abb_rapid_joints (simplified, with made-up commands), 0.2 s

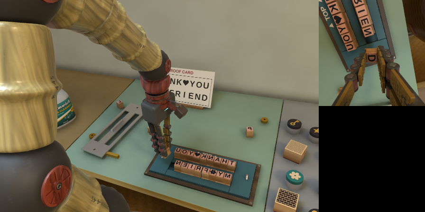R joints 16 -20 33 122 1 45 -72, 358 -88 93, 0 1 -100, -83 56 0, 21. Torso joints 135. Base. Camera -248 -199 675, 81 14 -57, 10 -99 -11
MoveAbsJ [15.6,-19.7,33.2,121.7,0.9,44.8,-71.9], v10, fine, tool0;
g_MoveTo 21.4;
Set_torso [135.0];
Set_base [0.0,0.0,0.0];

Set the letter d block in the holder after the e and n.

MoveAbsJ [18.1,-19.3,34.8,122.6,0.1,42.0,-88.2], v150, fine, tool0;
g_MoveTo 18.5;
Set_base [0.2,0.1,0.0];
